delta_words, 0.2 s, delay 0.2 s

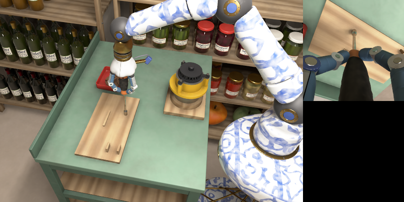R -79 717 723, -1 100 0, -20 0 -98, 19, tips 0 -15 146, 17 8 145, -17 8 146. Base. Camera 879, 2 73 68, 100 -3 0

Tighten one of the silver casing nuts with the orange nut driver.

R right 8 up 55 away 1 tipaway 0 close 15t500513493i476492486m525492486 B500500500
